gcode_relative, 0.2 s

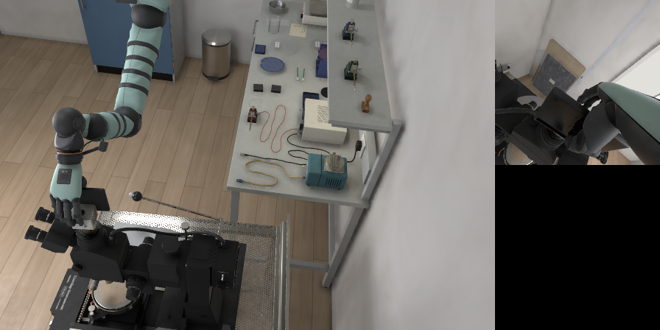R 669 -66 565, 1 0 -100, 100 5 1, 57, tips 14 18 124, 24 90 125, 5 91 125, -14 82 122, -35 79 112. Base. Camera 1340 357 1548, -67 1 -75, -6 100 6

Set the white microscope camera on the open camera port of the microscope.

G91 G1 X-0.1 Y-0.1 Z-2.4 A0.0 B0.0 C0.0 S42.2
